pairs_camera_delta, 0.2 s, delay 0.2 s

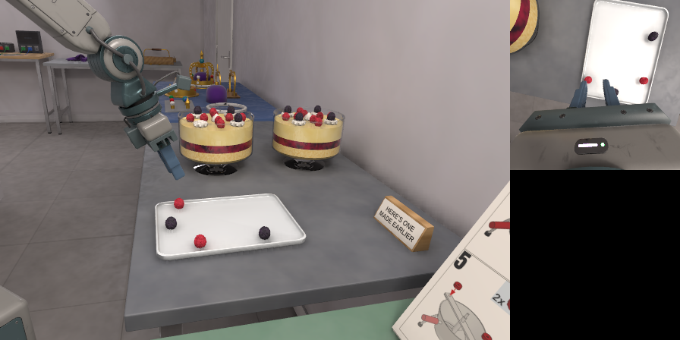R -157 -2 690, 30 79 53, 50 34 -80, 29. Base. Camera 360, 4 -93 -37

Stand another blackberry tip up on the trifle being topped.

position x=+0 y=+57 z=-37 rotation rx=-0.3 ry=-0.5 rz=+0.4 | base forward=+0 left=+0 turn_left=+0.0
